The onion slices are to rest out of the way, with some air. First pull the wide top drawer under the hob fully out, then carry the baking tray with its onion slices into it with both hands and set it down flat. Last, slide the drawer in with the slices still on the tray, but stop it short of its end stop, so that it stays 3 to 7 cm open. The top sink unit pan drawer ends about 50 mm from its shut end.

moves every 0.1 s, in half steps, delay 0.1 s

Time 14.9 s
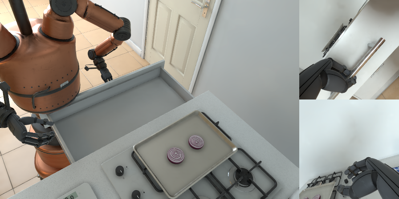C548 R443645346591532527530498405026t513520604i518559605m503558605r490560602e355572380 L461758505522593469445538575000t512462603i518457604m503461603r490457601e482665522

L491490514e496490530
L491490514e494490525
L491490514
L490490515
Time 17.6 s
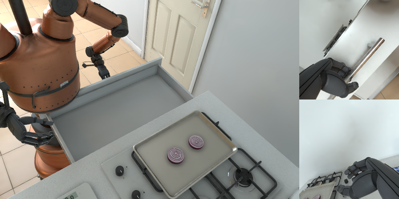C548 R443645346591532527530498405026t513520604i518559605m503558605r490560602e355572380 L457758511522593469446538575017t512474604i518442605m503447605r490444602e478666529

Lm500496500r500499501
hold
hold
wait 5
R504502504496498501500 L496486504
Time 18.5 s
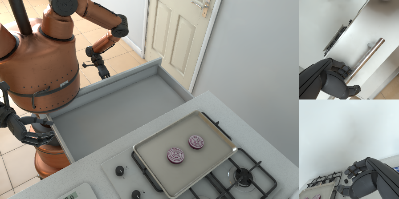C548 R443645346591532527530498405026t513520604i518559605m503558605r490560602e355572380 L457758511522593469446538575026t512480604i518441605m503442605r490441602e478666529

R511504509490494501500 L493468510
R521508516483488503500 L491446517e514460528
R530512521476484504500 L491424520e518440538
R532514527473480504500 L500410517e519422543
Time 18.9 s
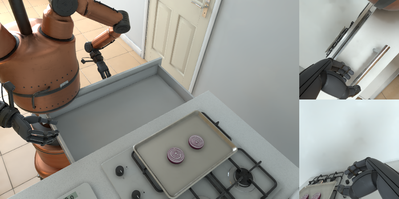C548 R446646349588536530536489407026t513520604i518559605m503558605r490560602e357573380 L455749514522593469446538575026t512480604i518441605m503442605r490441602e480661532

R534516529470480504500 L507402513e524412536
R534518529469480505500 L517402503
R535520530469480505500 L526404489497500497500
R532522530470478504500 L538418468494500497500
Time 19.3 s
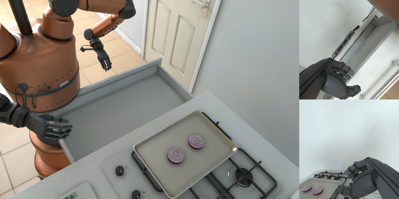C548 R453650355582547533550471418026t513520604i518559605m503558605r490560602e363576378 L458728516522593470446538575026t512480604i518441605m503442605r490441602e485643538

R531524531472478505500 L548436449494500497500
R531526531472480505500 L557454435493500496500
R532526533469480505500 L560468427492500494500
R531530534469480505500 L560478424492500494500e527466445
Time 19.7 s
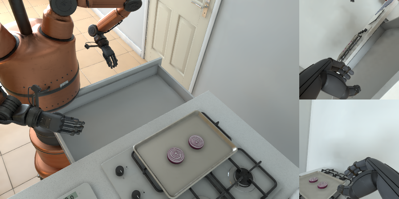C548 R460656362575557534563457435026t513520604i518559605m503558605r490560602e370580378 L469715504525591466447542573026t512480604i518441605m503442605r490441602e492628532

R528530534470480504500 L559482423492500494500
R527532533470480504500 L559486420492500494500
R525532534469480505500 L559488420493500493500
R525532534469478505500 L560488418493500493500
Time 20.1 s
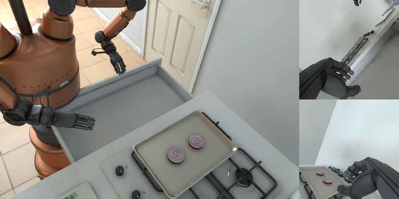C548 R466664369567567531573447457026t513520604i518559605m503558605r490560602e377584378 L482712486529587460449549570026t512480604i518441605m503442605r490441602e497621521

R524534533469478505500 L559486420493500496500
R524536533470480504500 L559486420493500496500
R524536533470480504500 L560488421493500493500
R521538533469480505500 L559488420492500494500
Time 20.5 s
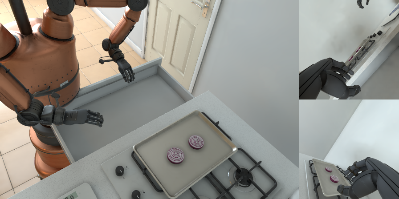C548 R471672376560576524580442482026t513520604i518559605m503558605r490560602e384588380 L495709468532584456451555568026t512480604i518441605m503442605r490441602e500616511

R521538533470480507500 L559488423492500494500
R520538531470480507500 L560486421492500494500
R518538530470480504500 L559486420493500493500
R517538528470478504500 L559486420494498494500
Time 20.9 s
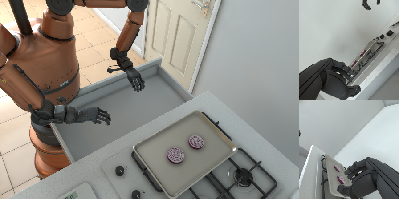C548 R476680382554583515583445508026t513520604i518559605m503558605r490560602e392591383 L508706451535579451453561564026t512480604i518441605m503442605r490441602e500613502

R517540526469480505500 L557488421493498496500
R518540527469480505500e539516526 L560488421492500494500
R517538528470480504500e538516527 L560488421492500494500
R514536526472480505500 L559488423494500494500
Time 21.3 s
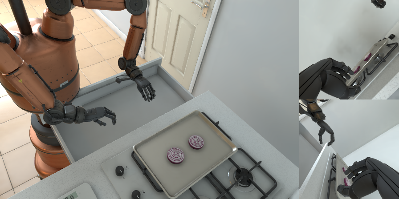C548 R480689388549587503582453533026t513520604i518559605m503558605r490560602e400595387 L522704433539575447456566561026t512480604i518441605m503442605r490441602e500613493

R513536521472482505500 L553488425494500494500
R511532517476484504500 L547488434494500494500
R510526516479486504500 L540492447494500497500
R507520513483488503500 L530492459494500497500
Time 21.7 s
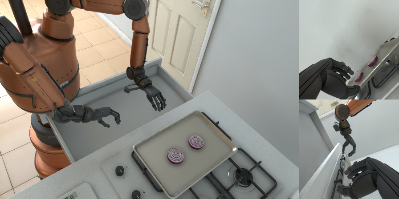C548 R482697392546588493578464552026t513520604i518559605m503558605r490560602e406599392 L533701418541571443458570558026t512480604i518441605m503442605r490441602e500615486

R504514510487492501500 L521494470
R501508504 L511496483
hold
R500498500500500500500 L500498500
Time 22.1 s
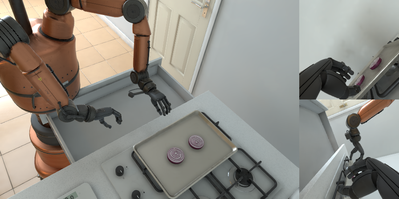C548 R483700393546588488575469558026t513520604i518559605m503558605r490560602e409600394 L537701412542570442459572556026t512480604i518441605m503442605r490441602e499617482

hold
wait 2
L504508493
R499500501 L509520483499500499500
L516532473
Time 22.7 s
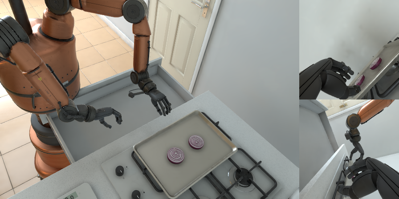C548 R483699393546588488575469558026t513520604i518559605m503558605r490560602e409600394 L538701412542570442459572556026t512480604i518441605m503442605r490441602e499618482

L520538469
L520538469
L517534472
L514526477
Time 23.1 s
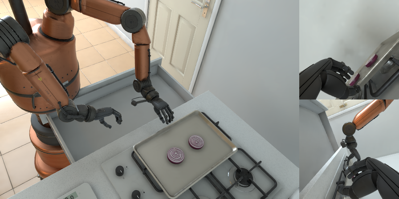C548 R483700393546588488575469558026t513520604i518559605m503558605r490560602e409600394 L542709405542569442459572556026t512480604i518441605m503442605r490441602e498627477

L511516483
L506508492
hold
hold
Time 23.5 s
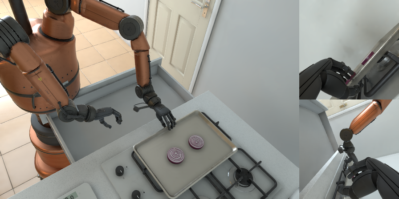C548 R483700393546588488575469558026t513520604i518559605m503558605r490560602e409600394 L544713401542569442459572556026t512480604i518441605m503442605r490441602e496633475

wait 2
Lt500494500i500505500m500504500r500506500
hold
Li500505500m500504500r500506500
Lt500496500i500505500m500504500r500506500
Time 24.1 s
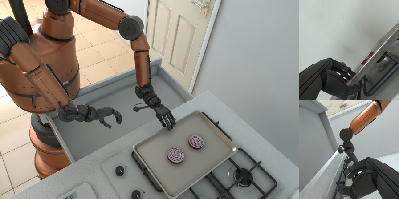C548 R483700393546588488575469558026t513520604i518559605m503558605r490560602e409600394 L544713402543569442459572556019t512476604i518444605m503444605r490445603e496633475

Lt500496500i500505500m500504500r500506500
Lt500496500i500505500m500504500r500506500
Lt500496500i500505500m500505500r500506499
Lt500496500i500505500m500505500r500506499
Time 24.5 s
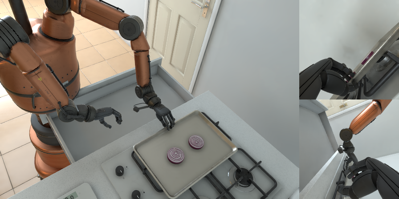C548 R483700393546588488575469558026t513520604i518559605m503558605r490560602e409600394 L544713402543569442459572556009t512471604i518450605m503449605r490452603e496633475

Lt500495500i500506500m500505500r500501499
Lt501500500i500506500m500505500
Lt500500499m500505500
Lt502483494i499510496m501504498r501503499
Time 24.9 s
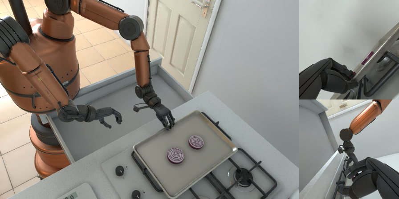C548 R483700393546588488575469558026t513520604i518559605m503558605r490560602e409600394 L544713402543569442459572556002t512469605i518454606m503454605r489453602e496633475

Lt504468483i498518490m501507495r501504498
Lt507459473i497524485m501510493r501506497
Lm501511493
Lt507463475m501512493
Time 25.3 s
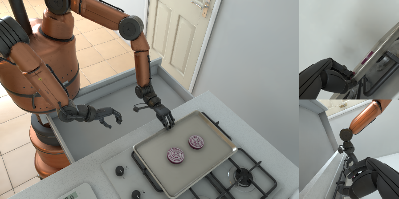C548 R483700393546588488575469558026t513520604i518559605m503558605r490560602e409600394 L544714402542569442459572556000t512465604i517456605m503455605r490453602e496633475

hold
hold
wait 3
Lm497513492
hold
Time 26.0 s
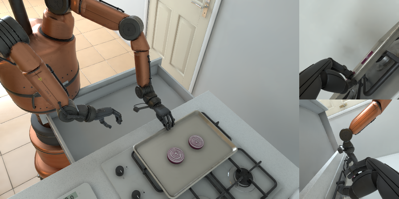C548 R483700393546588488575469558026t513520604i518559605m503558605r490560602e409600394 L544714402542569442459572556000t513465603i518456605m507455605r490453602e496633475

hold
L499496504m500512493
L491496514500500500500
L481498527500502500500
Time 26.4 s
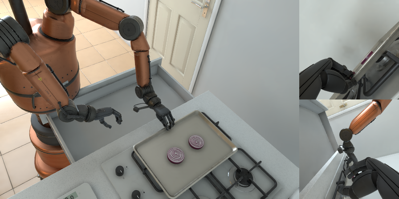C548 R483700393546588488575469558026t513520604i518559605m503558605r490560602e409600394 L544713402542569442459572556000t512465603i518456605m504455605r490453602e496633475

L467498541501502501500m497513492
L456498555503502503500
L450496563504502501500
L447498566504504501500
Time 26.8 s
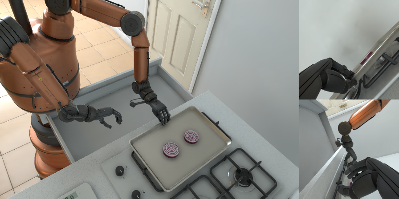C548 R483700393546588488575469558026t513520604i518559605m503558605r490560602e409600394 L538713410541570442459571558000t513465603i518456605m505455605r490453602e498629479

L449498565
L450498566503504503500
L450496563
L451496559503502503500
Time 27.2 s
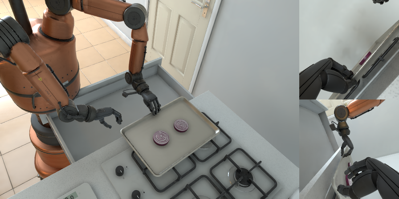C548 R483700393546588488575469558026t513520604i518559605m503558605r490560602e409600394 L527713424539572443460569560000t513465603i518456605m505455605r490454601e500625486

L460498551503502503500
L467498541
L476498532501502501500t507464476i498525485r500504499
L481498521
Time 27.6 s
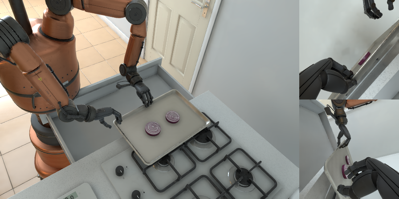C548 R483700393546588488575469558026t513520604i518559605m503558605r490560602e409600394 L518713435537574444460567562000t513465603i518456605m505456605r490455601e501623492

L489498511
hold
hold
hold
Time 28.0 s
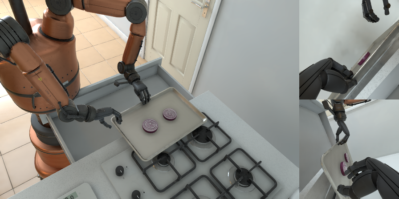C548 R483700393546588488575469558026t513520604i518559605m503558605r490560602e409600394 L516713437536574444460567563000t513465603i517456605m505456604r489455602e501623493

R507506499
R516516499
R525528497
R533536496500498503500
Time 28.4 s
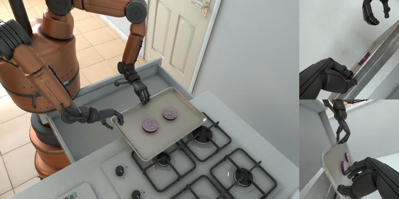C548 R486702393546588488575469558026t513520604i518559605m503558605r490560602e410602394 L516713437536574444460567563000t513465603i517456605m505456604r489455602e501623493

R530538496
R524534496500500500500
R516528496
R510520499
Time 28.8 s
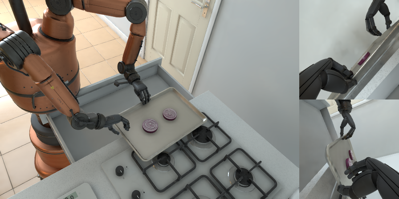C548 R492710392545589489575469558026t513520604i518559605m503558605r490560602e413613396 L516713437536574444460567563000t513465603i517456605m505456604r489455602e501623493

R504510499
hold
R499500501
R499500501
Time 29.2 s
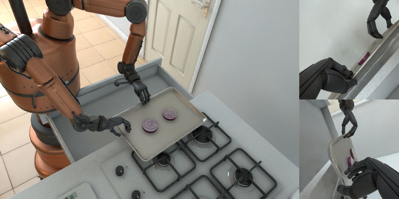C548 R493712392545589489575469558026t513520604i518559605m503558605r490560602e414616397 L516713437536574444460567563000t513465603i517456605m505456604r489455602e501623493

Rt500505500i500495500m500495500r500494500
hold
Ri500495500m500494500r500494500
Rt500504500i500495500m500494500r500494500
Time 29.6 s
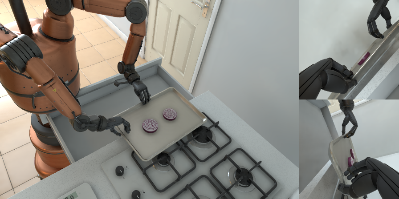C548 R493712392545589489575469558019t513523604i518555605m503554605r490555602e414617397 L516713437536574444460567563000t513465603i517456605m505456604r489455602e501623493

Rt500499500i500495500m500494500r500494500
Ri500495500m500494500r500494500
Ri500494500m500494500r500494500
Ri500494500m500494500r500494500
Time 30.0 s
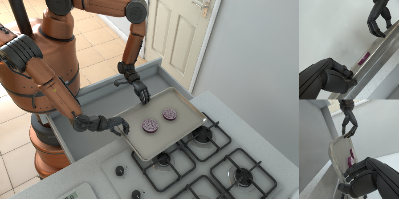C548 R493712392545589489575469558013t513523604i518549606m503547606r490548603e414617397 L516713437536574444460567563000t513465603i517456605m505456604r489455602e501623493

Ri500494500
Rt500506499i500497499m500498499r500497499
Rt502522494i499489495m500494497 Lt506464477i497525485m500513492
Rt502527490i499486493m501493496r500495500
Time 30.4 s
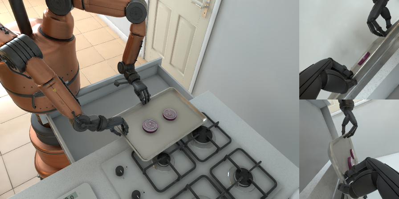C548 R493712392545589489575469558007t513524604i518544605m503542605r490543602e414617397 L516713437536574444460567563000t513465603i518456605m505456604r489455602e501623493

Ri499488494
Rt502527488i500487494m501492496 Li497524486m501510494
Rt503530485i501485492m500491495r502494497 L499498501
Rt504534482i501483490m500490494r502493496
